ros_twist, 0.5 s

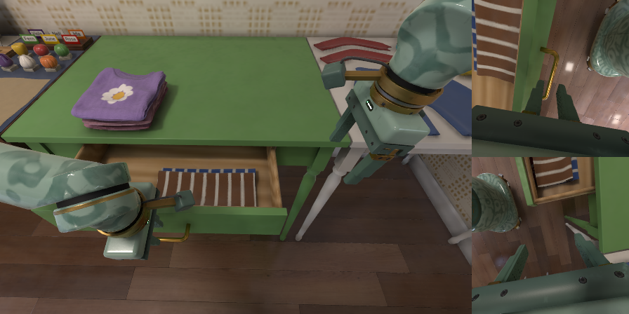R 466 -186 912, 5 12 -99, 100 0 5, 80. L 384 158 776, 17 0 -99, -99 0 -17, 23. Base. Head 0 50. Camera 223 0 1197, 64 0 -77, 0 -100 0

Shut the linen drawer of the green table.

right_twist: {linear: {x: 0.000, y: 0.000, z: 0.000}, angular: {x: 0.00, y: 0.00, z: 0.00}}
right_gripper: {position: 0.080}
left_twist: {linear: {x: 0.010, y: -0.002, z: -0.062}, angular: {x: 0.00, y: 0.00, z: 0.00}}
left_gripper: {position: 0.023}
cmd_vel: {linear: {x: 0.000, y: 0.000}, angular: {z: 0.000}}
head: {pan: 0.00, tilt: 0.00}
